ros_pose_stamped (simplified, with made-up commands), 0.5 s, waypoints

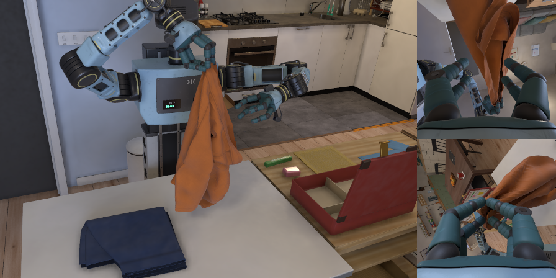R 455 -29 1369, 47 52 -71, -48 -52 -71, 0, tips 19 -8 128, 19 7 127, -19 8 128, -19 -8 128. L 408 132 1182, 19 -94 -28, 97 14 18, 58, tips 19 37 131, 19 -37 131, -19 -37 131, -19 37 131. Base. Camera 1398 -405 1677, -82 34 -47, 36 93 4
right_pose: {position: {x: 0.4546, y: -0.0295, z: 1.3690}, orientation: {x: -0.862, y: 0.334, z: -0.137, w: 0.356}}
right_gripper: {position: 0.0000}
right_thumb: {thumb_x: 0.0192, thumb_y: -0.0080, thumb_z: 0.1278}
right_index: {index_x: 0.0186, index_y: 0.0073, index_z: 0.1269}
right_middle: {middle_x: -0.0186, middle_y: 0.0083, middle_z: 0.1276}
right_ring: {ring_x: -0.0186, ring_y: -0.0079, ring_z: 0.1281}
left_pose: {position: {x: 0.4084, y: 0.1320, z: 1.1816}, orientation: {x: 0.563, y: 0.570, z: -0.335, w: 0.496}}
left_gripper: {position: 0.0577}
left_thumb: {thumb_x: 0.0186, thumb_y: 0.0368, thumb_z: 0.1309}
left_index: {index_x: 0.0186, index_y: -0.0371, index_z: 0.1311}
left_middle: {middle_x: -0.0186, middle_y: -0.0371, middle_z: 0.1311}
left_ring: {ring_x: -0.0186, ring_y: 0.0371, ring_z: 0.1311}
base: {forward: 0.0000, left: 0.0000, turn_left: 0.000}

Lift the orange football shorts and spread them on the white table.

right_pose: {position: {x: 0.4543, y: -0.0296, z: 1.3697}, orientation: {x: -0.862, y: 0.334, z: -0.137, w: 0.357}}
right_thumb: {thumb_x: 0.0188, thumb_y: 0.0139, thumb_z: 0.1147}
right_index: {index_x: 0.0186, index_y: -0.0236, index_z: 0.1048}
right_middle: {middle_x: -0.0186, middle_y: -0.0229, middle_z: 0.1053}
right_ring: {ring_x: -0.0186, ring_y: 0.0233, ring_z: 0.1050}
left_pose: {position: {x: 0.4082, y: 0.1319, z: 1.1817}, orientation: {x: 0.563, y: 0.570, z: -0.335, w: 0.496}}
left_gripper: {position: 0.0582}
left_thumb: {thumb_x: 0.0186, thumb_y: 0.0376, thumb_z: 0.1311}
left_index: {index_x: 0.0186, index_y: -0.0375, index_z: 0.1312}
left_middle: {middle_x: -0.0186, middle_y: -0.0375, middle_z: 0.1311}
left_ring: {ring_x: -0.0186, ring_y: 0.0375, ring_z: 0.1312}
base: {forward: 0.0001, left: 0.0000, turn_left: 0.000}
